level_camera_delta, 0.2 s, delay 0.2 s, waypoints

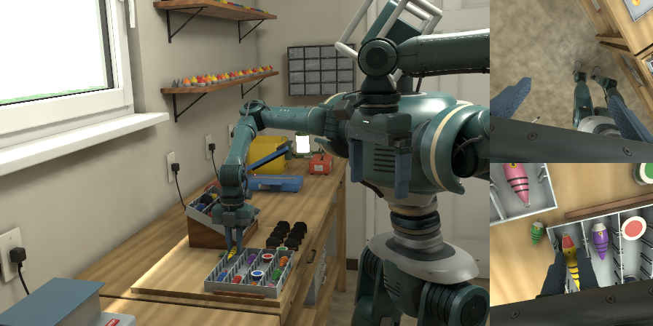R -54 537 1322, -1 100 0, 96 1 -28, 16. L 215 228 820, 0 100 0, -39 0 92, 110. Base. Camera 603, -1 22 98, 100 5 0

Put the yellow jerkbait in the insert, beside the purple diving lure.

R500504500500498500484 L500500500 B500500500
